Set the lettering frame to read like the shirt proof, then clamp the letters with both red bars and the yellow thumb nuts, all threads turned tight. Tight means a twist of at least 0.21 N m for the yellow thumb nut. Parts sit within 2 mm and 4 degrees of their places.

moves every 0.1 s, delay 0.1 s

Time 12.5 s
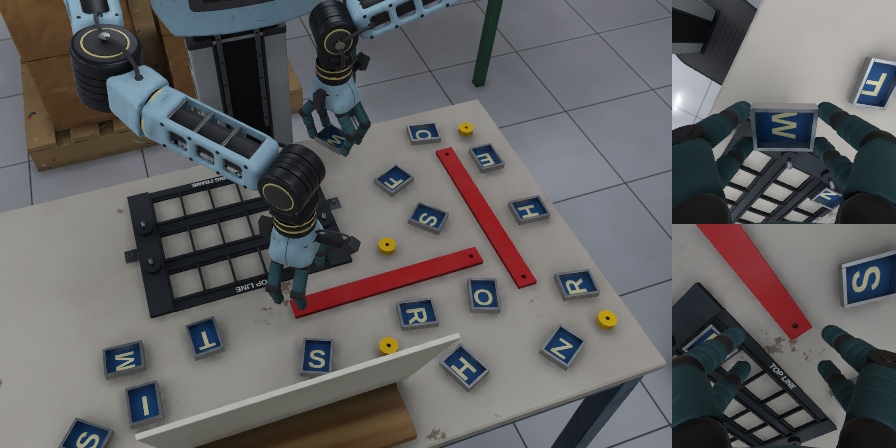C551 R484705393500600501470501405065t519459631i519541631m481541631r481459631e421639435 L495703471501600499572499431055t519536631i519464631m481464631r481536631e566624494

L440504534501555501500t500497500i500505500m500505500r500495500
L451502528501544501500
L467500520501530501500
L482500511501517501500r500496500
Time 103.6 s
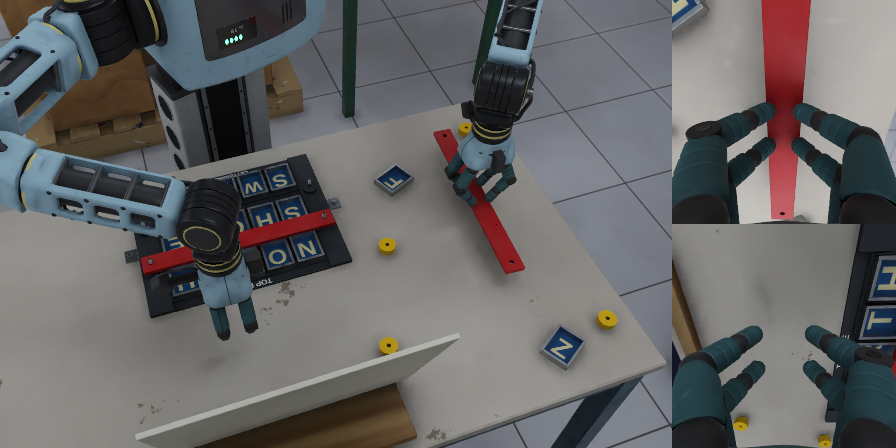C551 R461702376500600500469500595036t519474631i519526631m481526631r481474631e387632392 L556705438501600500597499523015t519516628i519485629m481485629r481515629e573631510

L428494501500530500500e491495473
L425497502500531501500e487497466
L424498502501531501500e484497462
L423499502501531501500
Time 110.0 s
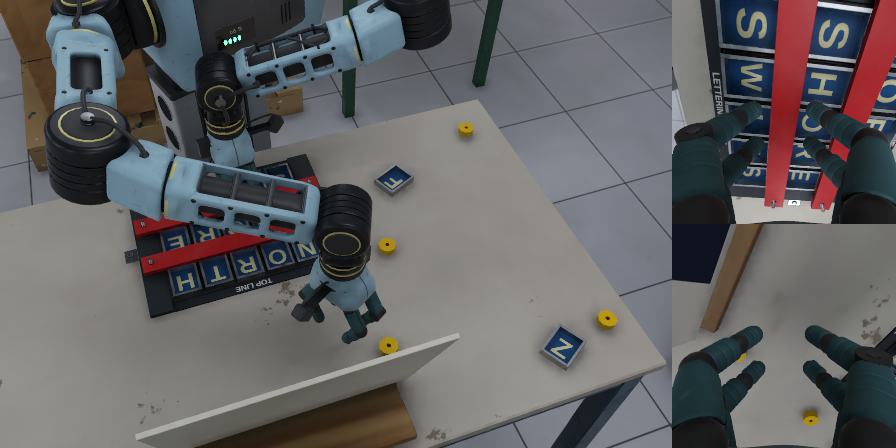C551 R503704375499600501421499561036t519474631i519526631m481526631r481474631e430633390 L459705442500600500544500410037t519527632i519473631m481473631r481527631e530632462

R543512502499482499500 L574495533501458500500
R525509502499489498500 L577497535501456500500e566489555
R511505501 L577498535501456499500
L577498535501455499500
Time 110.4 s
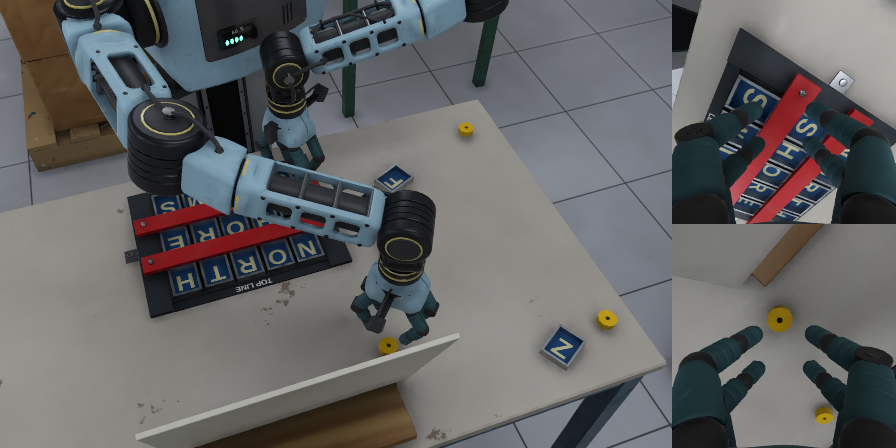C551 R520707376499600501409499541036t519474631i519526631m481526631r481474631e448638397 L483703451499600499580500440037t519527632i519474631m481474631r481526631e552629476

L577499535501455499500
L577500534501455499500
L577500535501455499500e530503597
L577501535501456499500e517506599
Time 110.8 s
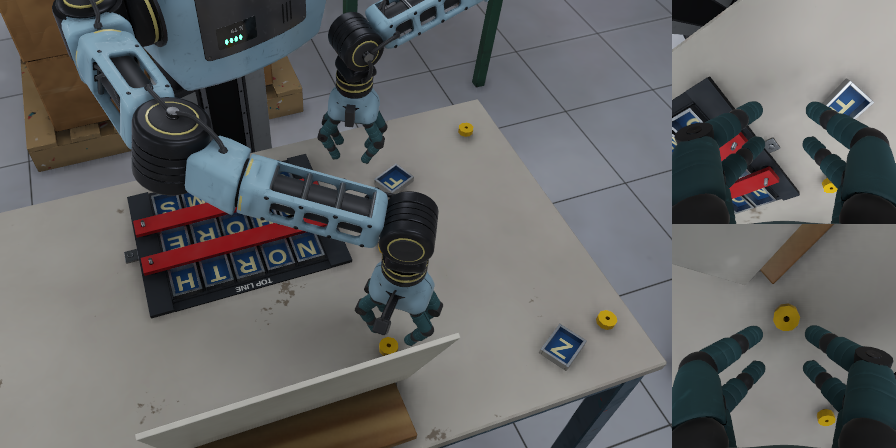C551 R521708376501600500408500539036t519474631i519526631m481526631r481474631e448638397 L509703463499600499599501488037t519527632i519474631m481474631r481526631e571627503

R499499501 L577501535501456499500e505511599
L577501534501455499500e494515594
L577502534501455499500
L575504533501457499500
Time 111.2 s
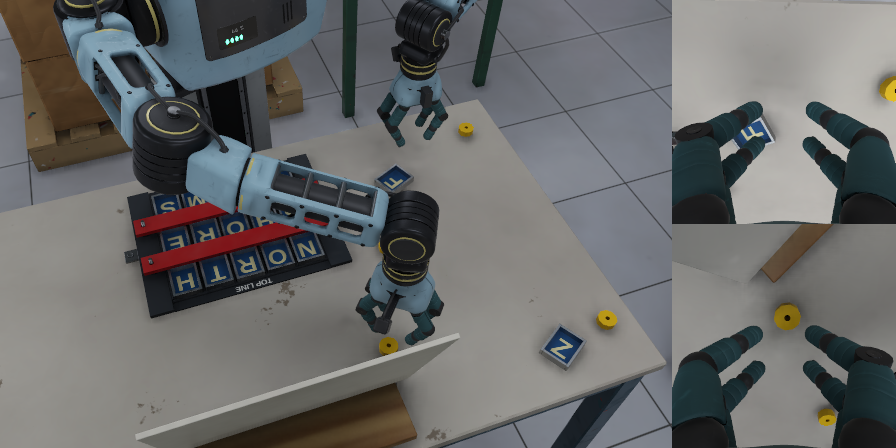C551 R521707376501600500408500539036t519474631i519526631m481526631r481474631e448638397 L536703474499600499592501539037t519527632i519474631m481474631r481526631e575630538

L570506532501460499500
L558510527501467499500
L544512520501474499500
L526510512501485499500
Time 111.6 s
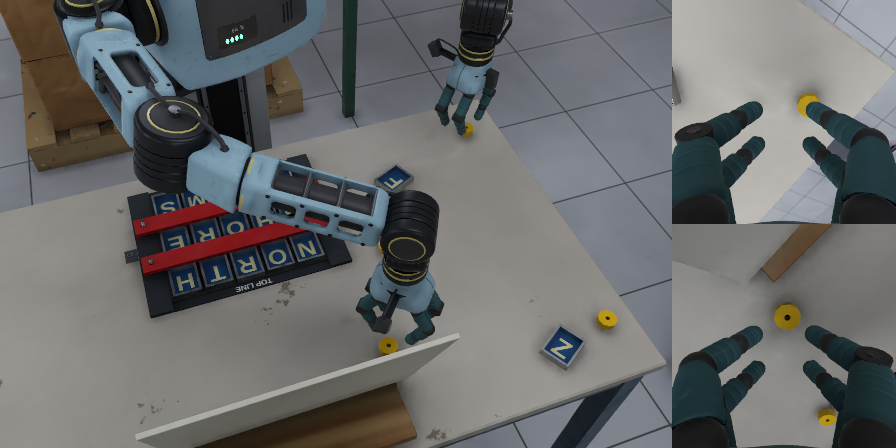C551 R521707376501600500408500539036t519474631i519526631m481526631r481474631e448638397 L560705484499600499564501577037t519527632i519474631m481474631r481526631e568636559

hold
L503502502501498499500
L500500501
hold
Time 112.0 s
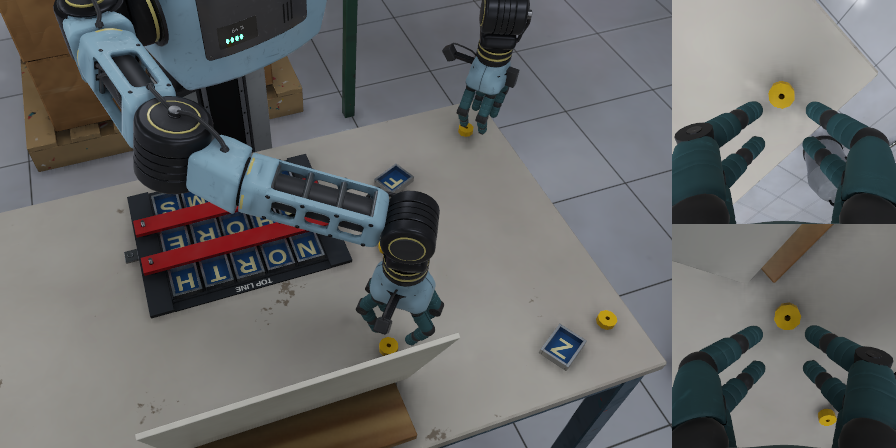C551 R521708376501600500408500539036t519474631i519526631m481526631r481474631e448638397 L567708487499600500553501585037t519527632i519474631m481474631r481526631e566638562

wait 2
L498499500
R497500500 L497499499
hold
R497499499
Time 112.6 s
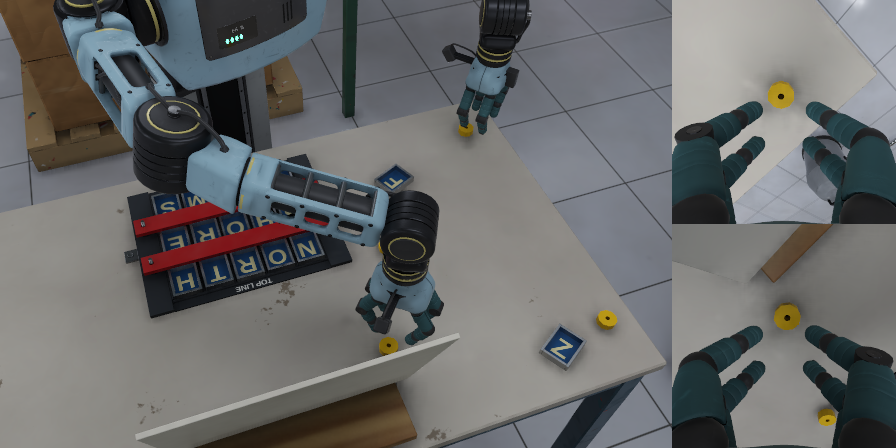C551 R521708376501600500408500539036t519474631i519526631m481526631r481474631e448638397 L566708487500600500553500585037t519527632i519474631m481474631r481526631e566637562

hold
R498499500
hold
hold
R498507499500506500500 L497506500500498499500
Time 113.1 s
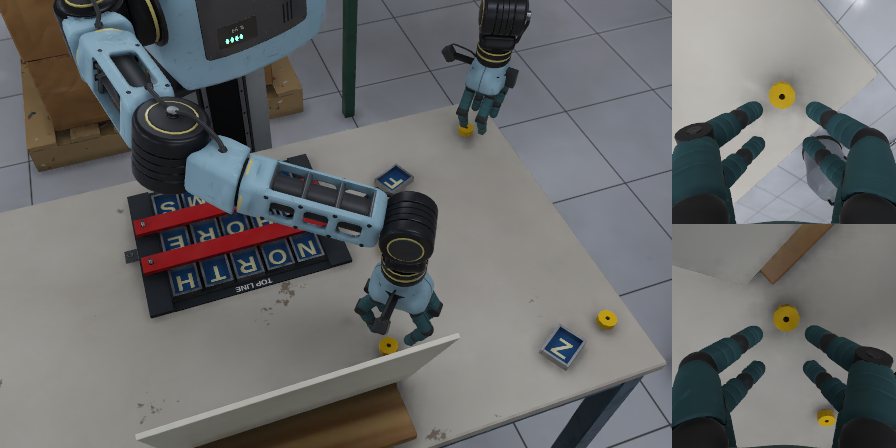C551 R520707376501600500408500539036t519474631i519526631m481526631r481474631e448638397 L566708486500600500553500585037t519527632i519474631m481474631r481526631e566637561

R497514499500511500500 L496513500500496499500
R497521499500515500500 L497520500500495500500
R498522499500514500500 L498522500500496500500
R499518499500510500500 L499518500500497500500
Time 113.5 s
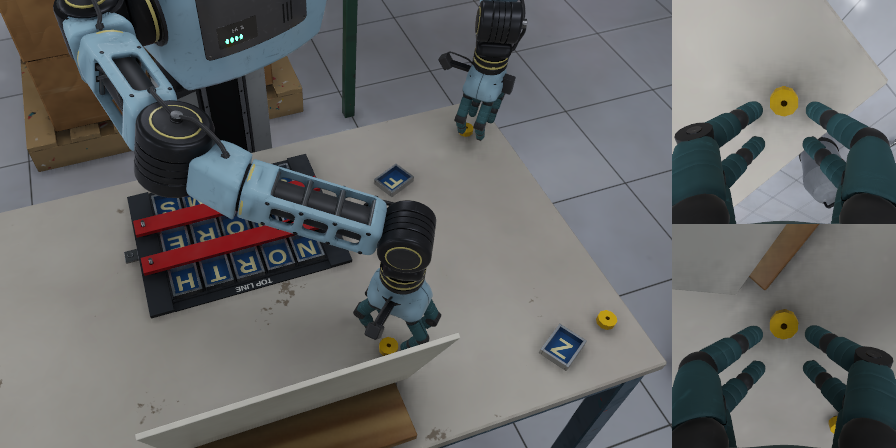C551 R520712375500600500414500550036t519474631i519526631m481526631r481474631e448640398 L566712486500600500550500587037t519527632i519474631m481474631r481526631e567638560

R499512500t500505500i500495500m500495500r500504500 L499512501t500494499i500505500m500505500r500495500
R499506501
Rt500505500r500504500 L498502501t500494500i500505500r500495500
Rt500504500i500496500m500496500r500504500 L498500500t500496500i500504500m500504500r500495500
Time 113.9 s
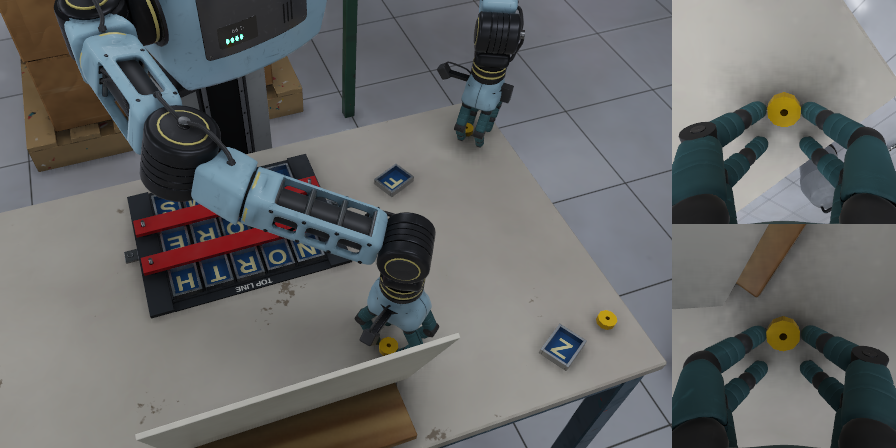C551 R520717375500600500417500556028t519478631i519522631m481522631r481477631e449643398 L566717486500600500548500588028t519522631i519478631m481478631r481522631e568638559

Rr500504500 Lt500490497i500516495m500516495r500484495
Rt500509497i500486496m500487496r500513496 Lt500480491i500532485m500531486r500469485
Rt500517492i500473488m500475489r500524489 Lt500477489i500535481m500531483r500469482
Rt500518492i500472487m500476488r500524489 Lt500483492i500528486m500514492r500486492
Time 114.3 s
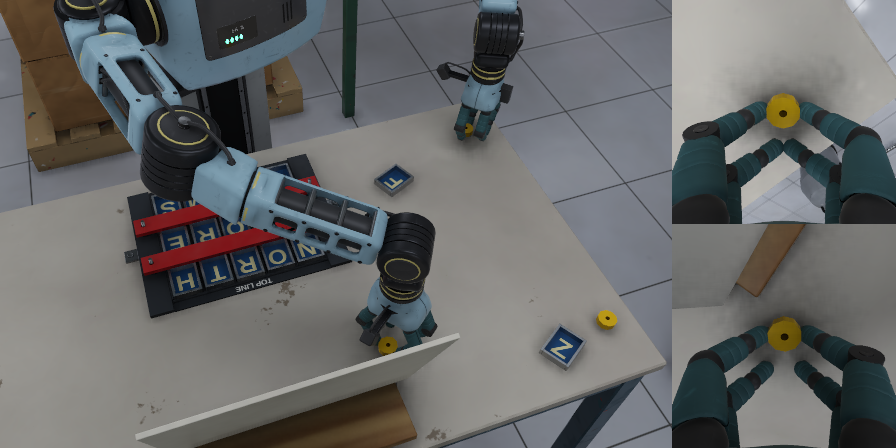C551 R520717375500600500417500556023t519481631i519520631m481514629r481485629e449643399 L566717486500600500548500588023t519518630i519480631m481494626r481505626e568638559

Rt500513495i500478491m500490495r500510496 Lt500490496i500520492m500503498r500497498
Rt500509497i500483493m500499500r500501500 Lt500497499i500510496m500494502r500506502
Rt500511497i500480492m500497499r500503499 Lt500497500i500509497m500493503r500507503
R498498500t500521491i500466482m500483490r500517490 L499497500t500491498i500516494m500501500r500499500
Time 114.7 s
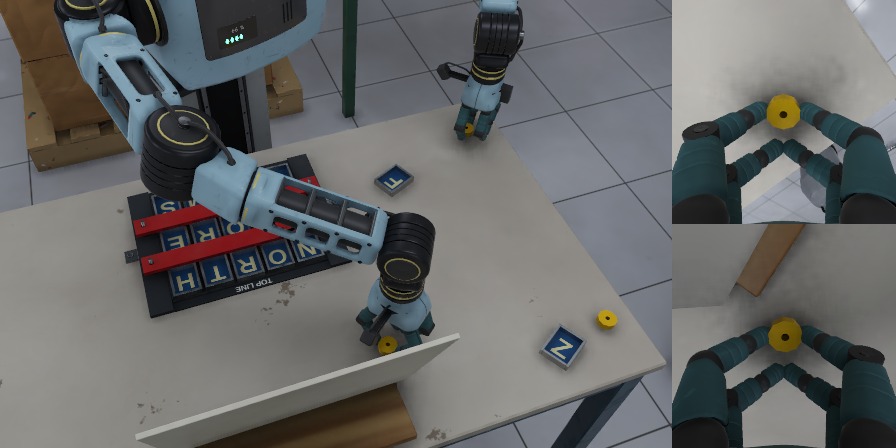C551 R520717375500600500417500556022t519482630i519520631m481506626r481493626e449643399 L566717486500600500548500588024t519520630i519480631m481492627r481508626e568638559

R498494500t500528485i500458472m500474481r500526482 L499494500t500487495i500521492m500508496r500492496
R498486500t500528484i500458471m500474481r500526481 L499486500m500510496r500490496
R497478501500499500500t500530484i500455469m500472480r500527480 L497478500500498500500t500484495i500523491m500509496r500491496
R493472501500491500500r500527480 L490471495500490500500t500485495
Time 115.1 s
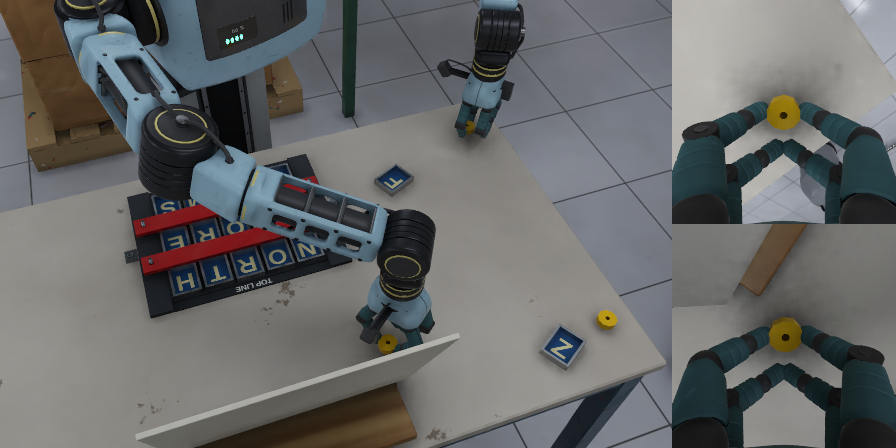C551 R520714375500600500417500556020t518483629i519519631m481505625r481495626e449642398 L566714486500600500548500588023t519519630i519480630m481494626r481506626e568638559

R487469501500481500500 L479469487500480500500t500484494i500526489m500510495r500490495
R477475500500466500500 L465474476500464500500t500481493i500530486m500514493r500486493
R469482499500454500500 L453481467500451500500t500478490i500534482m500518489r500482489e518484455
R463491499500444500500 L443489461500440500500t500475488i500538478m500522486r500479486e521480440
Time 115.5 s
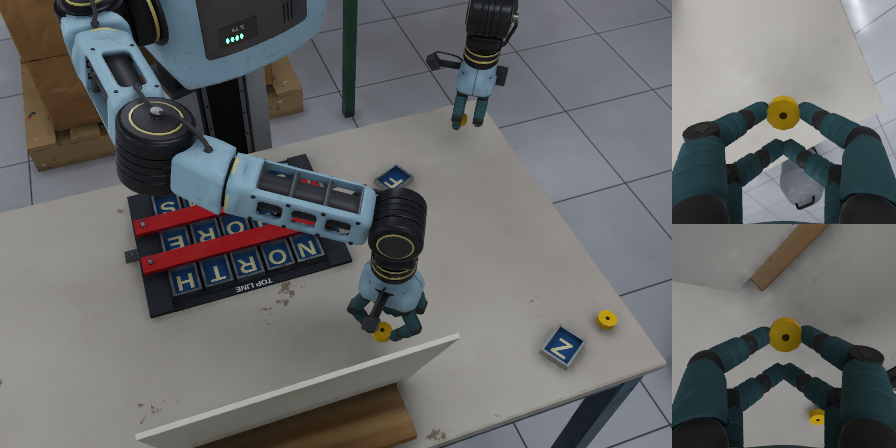C551 R516705375500600500406501533020t518483630i519519631m481504626r481495626e444637395 L558705481500600500522500598022t519518630i519480630m481494626r481505626e569636557

R460495499500438500500e462492486 L438494458500434500500t500473487i500541475m500525483r500476483e518479426
R458498500500436501500 L435498457499430500500t500471484i500544470m500528479r500473479e512483419
R458498500500435501500 L434499456499429500500e505488415
R458499501500435501500 L434501456499429500500e495492412
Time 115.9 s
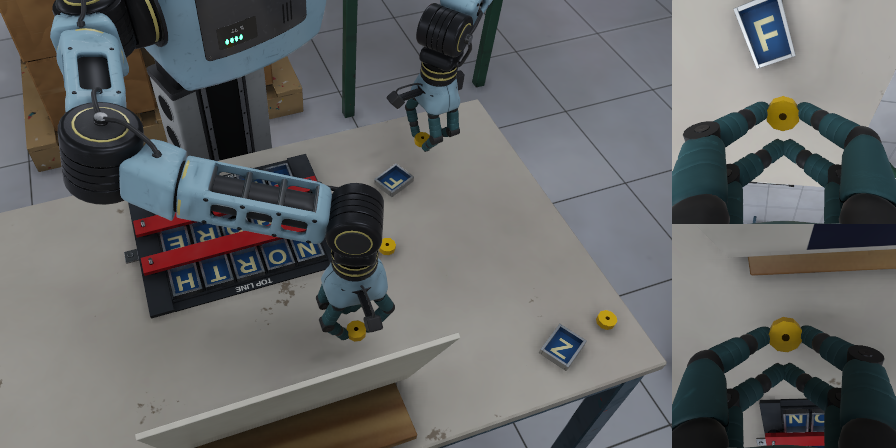C551 R503703375501600499407500463020t518483630i519519631m481504626r481495626e430633390 L538703467501600501448500586020t519517630i519481630m481495626r481505626e575630534

R458499500501434501500 L434501456499430501500t500472485e485497413
R458500500501434501500 L435501457498432501500e478499420
R459500500500435501500 L439499460498437501500
R459500500500435500500 L450498468498448501500
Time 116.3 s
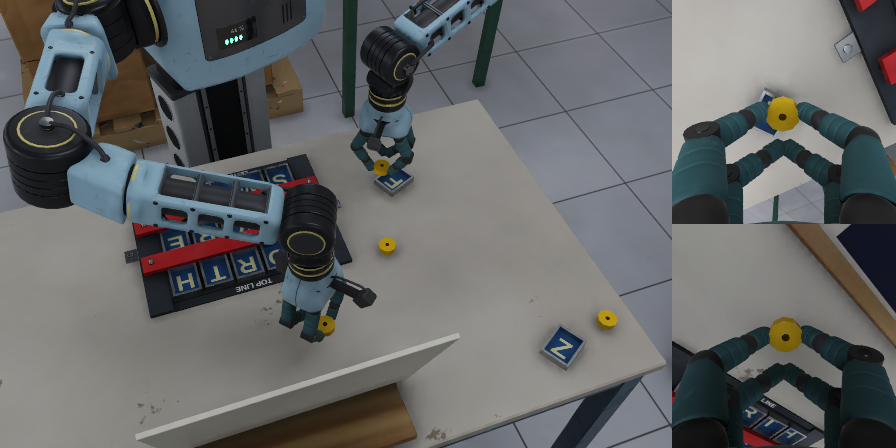C551 R489703375500600500460500408020t518483630i519519631m481504626r481495626e416633388 L517703452501600501402501521020t519517629i519481630m481495626r481505626e571627505

R459500501500435500500 L462497476499460501500
R459501501500434501500 L477498486499476500500
R460501501500435501500e464498506 L489499494499488500500
R462499501500437501500 Lt500474487i500542473m500525482r500475482
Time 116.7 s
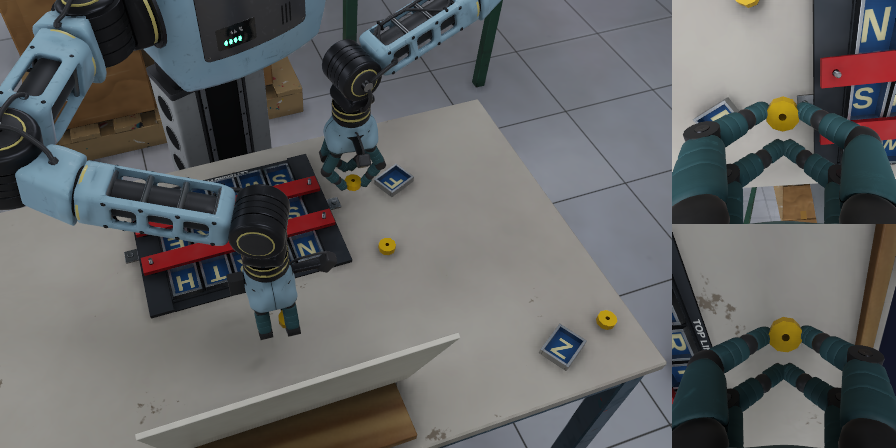C551 R475703375501600499535499406020t518483630i519519631m481504626r481495626e402634388 L504702444501600501403501477020t519517629i519481630m481495626r481505626e564628489

R465497501500441501500 Lt500480491i500535481m500518489r500482489
R471496501500451501500 Lt500485495i500527488m500510495r500490495
R477497501500463501500 Lt500488496i500523490m500507497r500493497
R487497501500478501500
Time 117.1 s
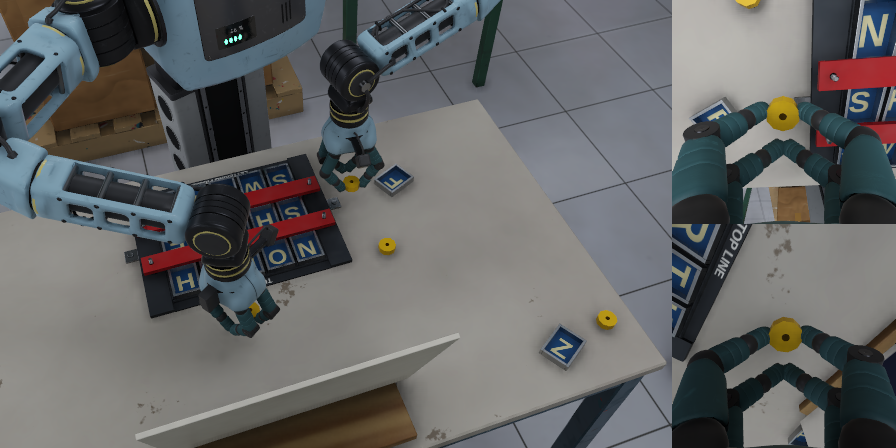C551 R463703375501600500585499447020t518483630i519519631m481504626r481495626e390633391 L504702444501600500403501476021t519518630i519481631m481494626r481505626e563628488

hold
R499499501
hold
hold
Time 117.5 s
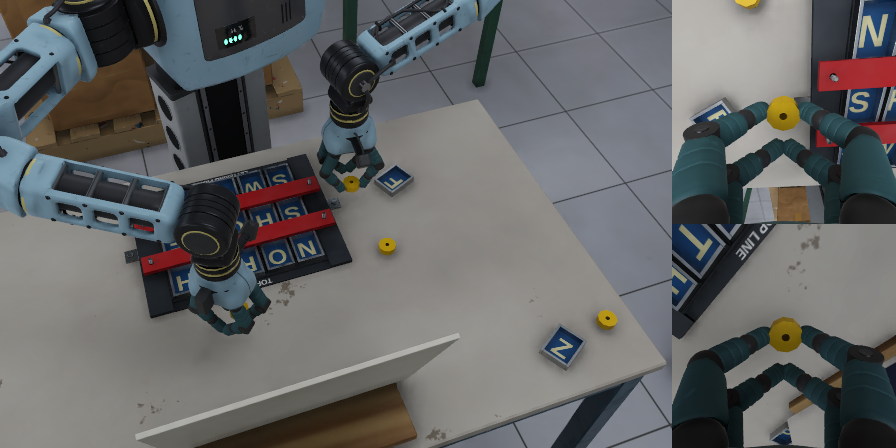C551 R461702374500600500591500459020t518483630i519519631m481504626r481495626e387633392 L504702444501600500403501476021t519518630i519481630m481494627r481506627e563628488

Rt500529486i500455468m500473479
hold
hold
R501499502 L501500502
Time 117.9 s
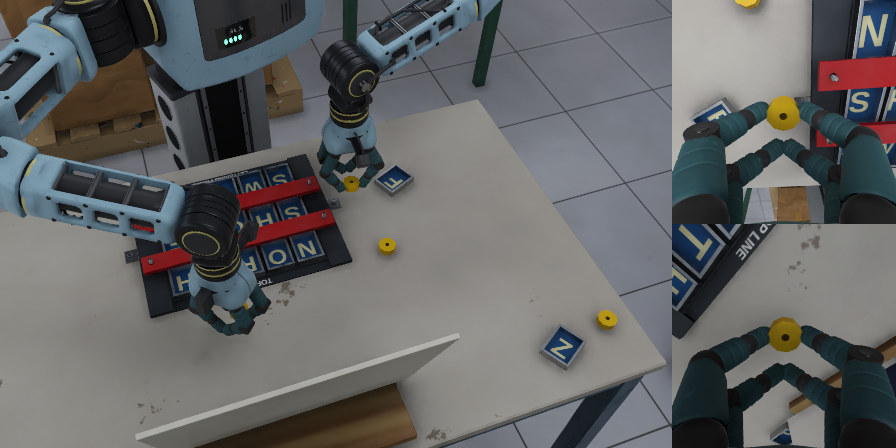C551 R461703375500600500591500459020t518483630i519519631m481504626r481495626e387633392 L504702444501600500403501476021t519518630i519481630m481494627r481506627e563628488

hold
L501500502
hold
R500499502
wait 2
B500501497
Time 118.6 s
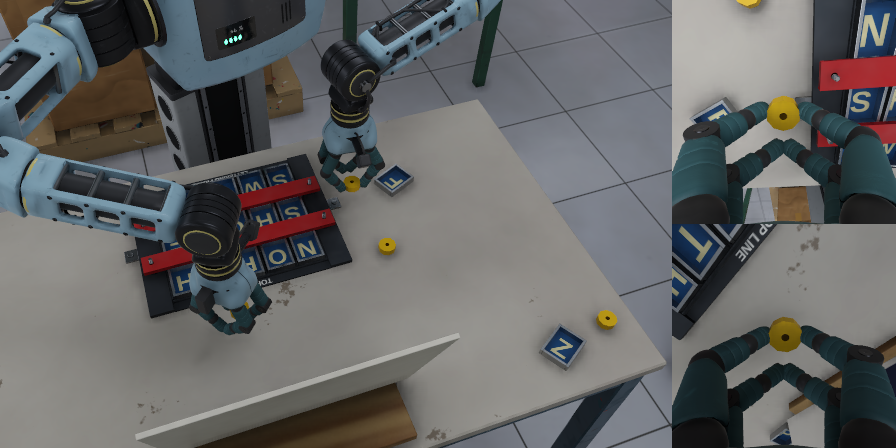C551 R461703375500600500591500459020t518483630i519519631m481504626r481495626e388633392 L504703444501600500403501476021t519518630i519481630m481494627r481506627e563628488

B500505488
Ri500455467 B500512475
R501499502 B501518461
B501523449
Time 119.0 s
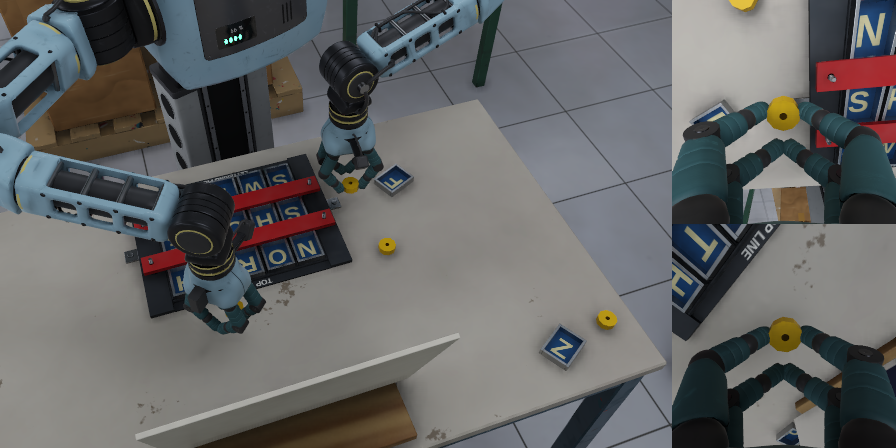C551 R458703375500600500590500456020t518483630i519519631m481504626r481495626e386633396 L503703443501600500402501479021t519518630i519481630m481494627r481506627e564628486

B502527439
B502531431
B503534425
B503535422
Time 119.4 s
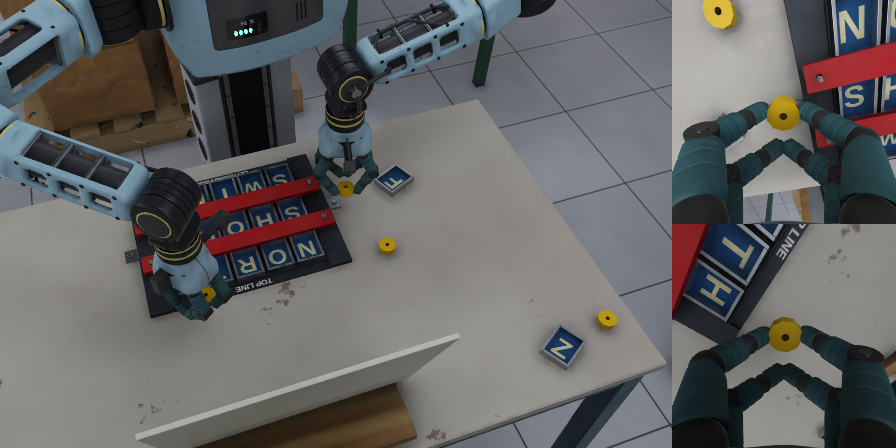C551 R446702382500600500581500441020t518483630i519519631m481504626r481495626e377633414 L502703441501600500400501496021t519518630i519481630m481494627r481506627e569628472

B503535422
B502534424
B502533428
B502530434
